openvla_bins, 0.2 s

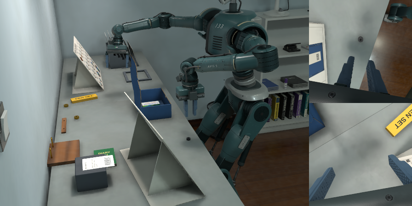R -220 -219 2071, -2 100 5, -99 -2 10, 106. L 153 42 1501, 5 91 40, 97 -14 19, 26. Base. Camera 786, -4 -92 -40

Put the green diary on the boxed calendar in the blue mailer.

128 128 128 128 128 128 247 128 128 128 128 128 128 60 133 143 131
